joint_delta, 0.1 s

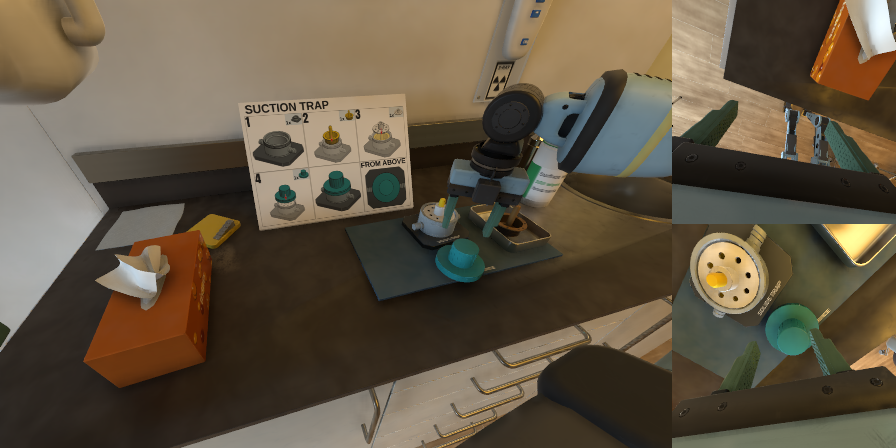R joints -19 109 52 107 104 -90 -104, 455 -423 1000, 1 0 -100, -70 -72 -1, 64. L joints 143 54 -86 114 -66 105 -116, 418 253 1102, 0 0 -100, 0 -100 0, 110. Torso joints 392. Base. Camera 199 -34 1308, 72 -31 -62, -40 -92 0

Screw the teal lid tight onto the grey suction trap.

R505472489545485504522500 B500500500
